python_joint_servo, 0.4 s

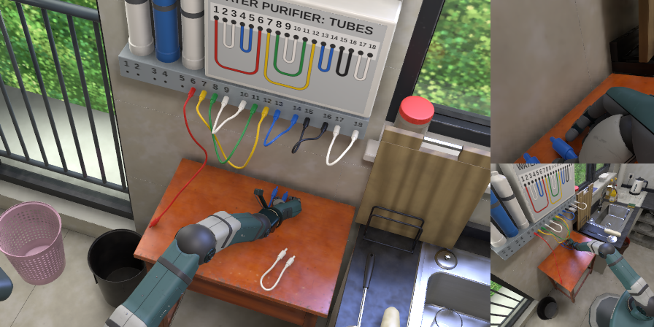R joints 14 62 75 -17 68, 833 -159 12, 70 40 -60, 47 -88 -4, 15, tips 15 26 124, 16 67 125, 6 44 75. Torso joints 513. Base. Camera -333 -455 1649, 59 22 -78, 40 -91 4
arm.servo_j([0.249, 1.080, 1.315, -0.301, 1.182])
arm.gripper.move(0.015)
arm.move_thumb(0.015, 0.026, 0.124)
arm.move_index(0.016, 0.067, 0.125)
arm.move_middle(0.006, 0.044, 0.075)
torso.move(0.513)
base.move(0.000, 0.000, 0.000)

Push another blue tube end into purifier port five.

arm.servo_j([0.249, 1.086, 1.307, -0.298, 1.182])
arm.gripper.move(0.009)
arm.move_thumb(0.015, 0.030, 0.124)
arm.move_index(0.015, 0.062, 0.125)
